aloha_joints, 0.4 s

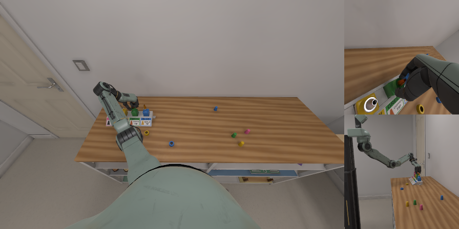R joints -41 51 58 -39 -108 82, 680 349 121, 0 0 -100, 58 -82 0, 17, tips 17 30 149, 23 79 151, 8 54 84, -14 49 75. Torso joints 663. Base. Head 5 50. Camera 106 6 758, 64 5 -77, 8 -100 0
[-0.708, 0.892, 1.019, -0.688, -1.893, 1.431, 0.15, 0.017, 0.030, 0.149, 0.023, 0.079, 0.151, 0.008, 0.054, 0.084, -0.014, 0.049, 0.075, 0.663, 0.000, 0.000, 0.000, 0.080, 0.879]

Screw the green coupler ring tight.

[-0.708, 0.895, 1.017, -0.687, -1.893, 1.432, 0.20, 0.015, 0.026, 0.149, 0.024, 0.084, 0.150, 0.008, 0.054, 0.083, -0.014, 0.049, 0.074, 0.663, 0.000, 0.000, 0.000, 0.082, 0.880]
